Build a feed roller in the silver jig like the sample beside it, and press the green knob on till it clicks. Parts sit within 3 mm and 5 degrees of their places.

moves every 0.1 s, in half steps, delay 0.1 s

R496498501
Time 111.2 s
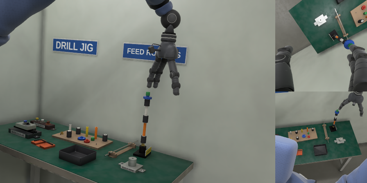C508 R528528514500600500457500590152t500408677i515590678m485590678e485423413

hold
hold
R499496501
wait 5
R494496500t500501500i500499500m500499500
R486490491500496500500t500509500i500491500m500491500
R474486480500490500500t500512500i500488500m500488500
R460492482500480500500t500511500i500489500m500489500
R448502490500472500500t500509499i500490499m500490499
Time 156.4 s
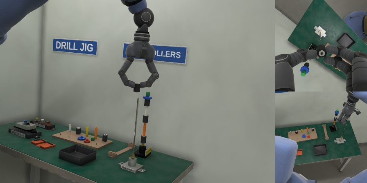C508 R502530505499600500401499490016t500480658i515520660m485517659e485424398

R497504500
hold
hold
R499498501
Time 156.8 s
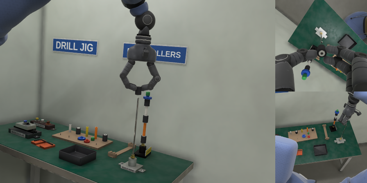C508 R503532504500600500401500490016t500480658i515520660m485517659e485425398

R499498501
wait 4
R496496501
hold
hold
hold
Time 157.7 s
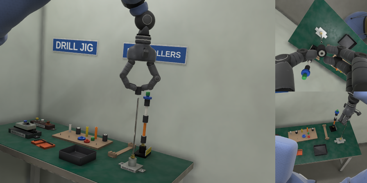C508 R503532504500600500401500490016t500480658i515520660m485517659e485425398

R497498500
R497500494
R498500491
R499500490501500501500
R498502491
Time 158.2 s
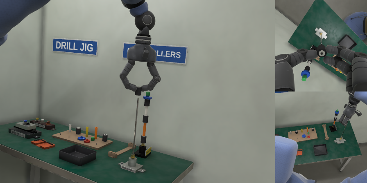C508 R503533503500600500401500490016t500480658i515520660m485517659e485425397

R498502491
R498502491
R499502496
R499506501
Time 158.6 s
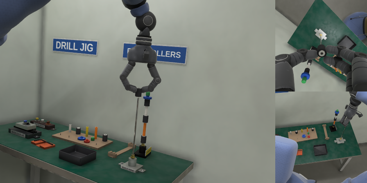C508 R504534500499600500401499490016t500480658i515520660m485517659e486427394

R497508503
R497508503
R496506501503500503500
R494506503505500506500
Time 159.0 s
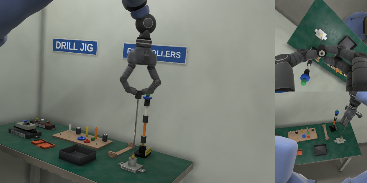C508 R504536501498600501401498490016t500480658i515520660m485517659e487428394

hold
hold
hold
R496520501
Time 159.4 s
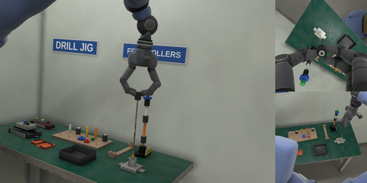C508 R503537501496600503401497490016t500480658i515520660m485517659e488430392

R497542500503500500500e516524497
R499544499511500506500
R499532499521500508500
R497524497526502511500
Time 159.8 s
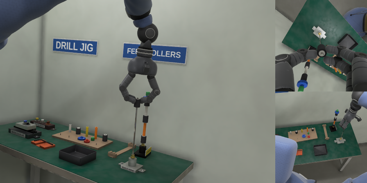C508 R504546501493599510401494489016t500480658i515520660m485517659e491437386

R496520498529502511500
R499520501530500513500
R499522501529500514500
R500522500529500514500
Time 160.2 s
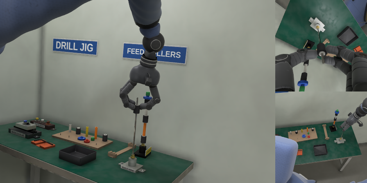C508 R503551501484594530402487488016t500480658i515520660m485517659e494453369

R499522499528500513500e498572426
R497524497522500510500e496558442
R497530500515500508500
R497548503
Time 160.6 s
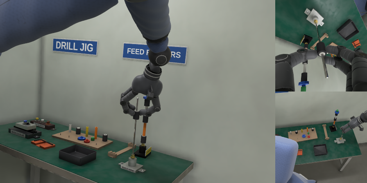C508 R503556501477587544403482485016t500480658i515520660m485517659e494462359

R497566503
R497578500e514540501
R497584500e515542502
R497586500501502499500e515544505
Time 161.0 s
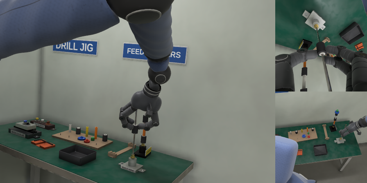C508 R503571502476586545403481485016t500480658i515520660m485517659e496471358

R497582500e514540504
R497566500e511534503
R497546500e508526503
R497524500
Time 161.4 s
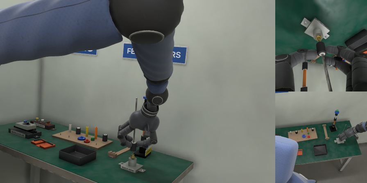C508 R503588501477586546403481485016t500480658i515520660m485517659e499479360

hold
hold
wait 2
R499496501t500501500i500498499
R499492501t500499500i500499500
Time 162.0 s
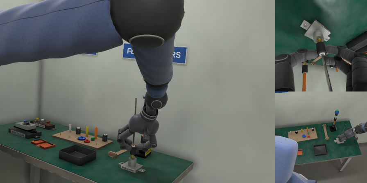C508 R503590501477586546403481486016t500480658i515520660m485517659e500480360

R497488500t500498500i500502500m500502500
R497484497t500497500i500503500m500503500
R500478479t500496500i500505500m500505500
R498474459t500496500m500506500
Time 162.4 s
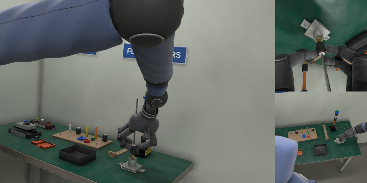C508 R504588501477586546403482486020t500477658i515522660m485518659e499479358

R483474454497500500500m500505501
R461478460494498500500e479492465
R433484471490500498500m500502501e484482482
R407492484486500496500t500506501i500496500m500496501e494478500
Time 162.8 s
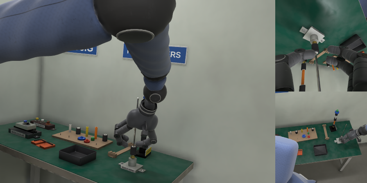C508 R498583491477587544403482486028t500474658i515525660m485524660e494477350

R398496506485494492500i500495500e511470536
R401500530485490489500i500495500m500495500e527464572
R418502561484484485500t500499500i500499500m500499500e549482614
R435504583485478481500t500501499i500498499m500498499e561512645
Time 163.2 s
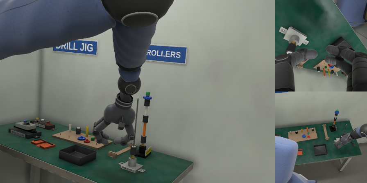C508 R480583492481592535402486484018t500480659i515521660m485520660e497471359

R453506591488476481500t500498500i500499500e555518647
R464504586490476482500t500501499i500498499m500497499e537496645
R472500585490478482500t500501500i500498500m500499500
R474500588491478484500t500502499i500499500
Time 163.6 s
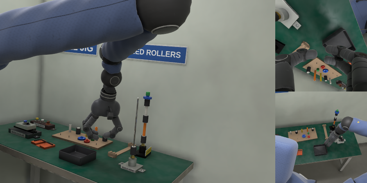C508 R469585513491597522406499467017t500479658i515519660m485518660e509469400

R476502589489478485500t500503499i500498500m500499500
R477502591491480487500t500501500i500499500e491472645
R477500597489480488500t500500501i500500501m500500501e483470645
R475498601488482489500e476478646
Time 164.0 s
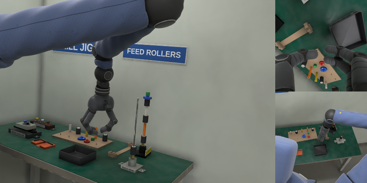C508 R465585530497599514412504454014t500481658i515517660m485517660e508464425

R473496605489484491500m500501500e469484641
R475492606490488495500e464488630
R476490605493492498500e463494614
R477496599493496501500e464502603
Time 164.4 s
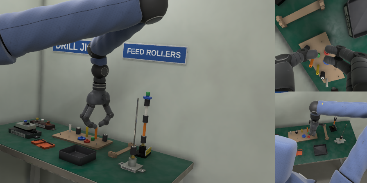C508 R460585552501600505418504443015t500481659i515518660m485518660e501460457

R478504590494498503500
R484516563
R490524531500500500500
R495518510
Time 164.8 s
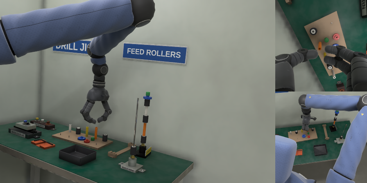C508 R456587572500600500419500441015t500481659i515518661m485518660e493462478

hold
R497498500
R497498500
hold
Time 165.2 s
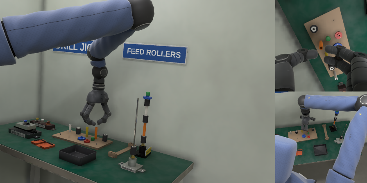C508 R455589572500600500419500441015t500481659i515518661m485518660e494463478

hold
R500498500
hold
hold
hold
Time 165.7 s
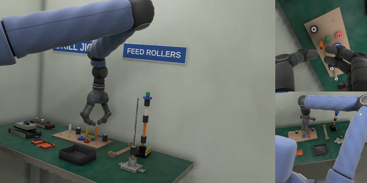C508 R456589572500600501419500441015t500481659i515518661m485518660e494463478

R499514501499500499500
R499530501
R499540501
R497540500i500499500
